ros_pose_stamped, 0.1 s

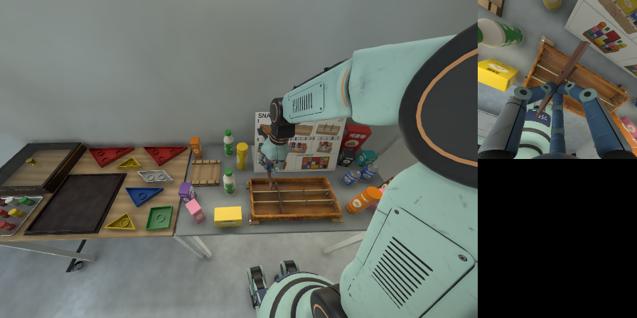R 391 30 988, 0 3 -100, -11 -99 -3, 0, tips 0 -10 146, 5 4 146, -6 4 146. Base. Camera 49 199 1490, 62 -9 -78, -14 -99 0
pose: {position: {x: 0.3912, y: 0.0302, z: 0.9885}, orientation: {x: -0.998, y: 0.055, z: 0.000, w: 0.015}}
gripper: {position: 0.0005}
thumb: {thumb_x: 0.0000, thumb_y: -0.0104, thumb_z: 0.1464}
index: {index_x: 0.0053, index_y: 0.0044, index_z: 0.1459}
middle: {middle_x: -0.0060, middle_y: 0.0045, middle_z: 0.1455}
base: {forward: 0.0000, left: 0.0000, turn_left: 0.000}

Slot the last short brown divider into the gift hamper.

pose: {position: {x: 0.3694, y: -0.0173, z: 0.9715}, orientation: {x: -0.998, y: 0.055, z: 0.001, w: 0.011}}
gripper: {position: 0.0000}
thumb: {thumb_x: 0.0000, thumb_y: 0.0027, thumb_z: 0.1397}
index: {index_x: -0.0091, index_y: -0.0056, index_z: 0.1360}
middle: {middle_x: 0.0079, middle_y: -0.0049, middle_z: 0.1362}
base: {forward: -0.0002, left: -0.0001, turn_left: 0.000}
